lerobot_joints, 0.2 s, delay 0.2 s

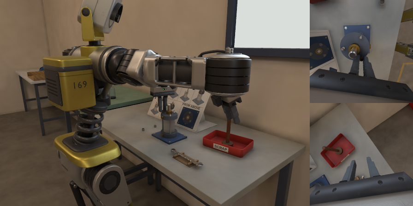R joints 56 93 -58 135 -114 79 72, 361 -378 199, 37 -18 -91, -45 -89 0, 32. L joints 85 18 -93 102 -95 87 -26, 385 13 144, 0 0 -100, -94 34 0, 12. Torso joints 463. Base. Camera -364 -765 473, 64 72 -26, 74 -67 -2
{"right_j1.pos": 55.8, "right_j2.pos": 92.6, "right_j3.pos": -58.3, "right_j4.pos": 134.7, "right_j5.pos": -113.6, "right_j6.pos": 78.8, "right_j7.pos": 72.0, "right_grip.pos": 30, "left_j1.pos": 85.2, "left_j2.pos": 18.2, "left_j3.pos": -93.1, "left_j4.pos": 102.4, "left_j5.pos": -95.4, "left_j6.pos": 86.7, "left_j7.pos": -25.5, "left_grip.pos": 11, "t1.pos": 463.3, "forward.pos": 0.0, "left.pos": 0.0, "turn_left.pos": 0.0}

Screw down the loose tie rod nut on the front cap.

{"right_j1.pos": 55.8, "right_j2.pos": 92.7, "right_j3.pos": -58.3, "right_j4.pos": 134.7, "right_j5.pos": -113.5, "right_j6.pos": 78.7, "right_j7.pos": 72.0, "right_grip.pos": 30, "left_j1.pos": 86.3, "left_j2.pos": 18.2, "left_j3.pos": -94.2, "left_j4.pos": 102.7, "left_j5.pos": -94.7, "left_j6.pos": 85.6, "left_j7.pos": -80.9, "left_grip.pos": 0, "t1.pos": 463.3, "forward.pos": 0.0, "left.pos": -0.1, "turn_left.pos": 0.0}
